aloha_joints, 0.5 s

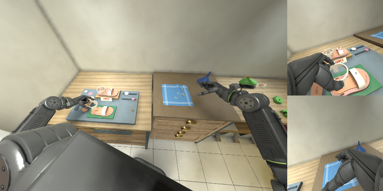R joints 36 39 -31 103 65 -51 58, 578 -105 281, 3 84 -55, 100 -6 -5, 81, tips 13 -10 103, 18 89 104, 3 90 105, -11 90 102, -24 88 86. L joints -50 39 49 108 86 -51 0, 300 497 131, 19 -45 -87, -92 -38 -1, 31, tips 13 -14 104, 13 -79 106, 5 -37 53, -8 -34 48, -18 -34 44. Torso joints 801. Base. Camera 121 32 666, 57 26 -78, 41 -91 0
[-0.868, 0.676, 0.863, 1.892, 1.509, -0.890, -0.001, 0.39, 0.013, -0.014, 0.104, 0.013, -0.079, 0.106, 0.005, -0.037, 0.053, -0.008, -0.034, 0.048, -0.018, -0.034, 0.044, 0.631, 0.683, -0.534, 1.801, 1.141, -0.894, 1.014, 1.00, 0.013, -0.010, 0.103, 0.018, 0.089, 0.104, 0.003, 0.090, 0.105, -0.011, 0.090, 0.102, -0.024, 0.088, 0.086, 0.801, 0.000, 0.000, 0.000]

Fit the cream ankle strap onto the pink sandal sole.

[-0.806, 0.684, 0.782, 1.758, 1.583, -0.903, -0.200, 0.19, 0.014, -0.030, 0.101, 0.014, -0.062, 0.106, 0.005, -0.037, 0.053, -0.008, -0.034, 0.049, -0.017, -0.033, 0.044, 0.631, 0.684, -0.534, 1.802, 1.139, -0.894, 1.016, 1.00, 0.013, -0.010, 0.103, 0.018, 0.089, 0.104, 0.003, 0.090, 0.105, -0.011, 0.090, 0.102, -0.024, 0.088, 0.086, 0.801, 0.000, 0.000, 0.000]
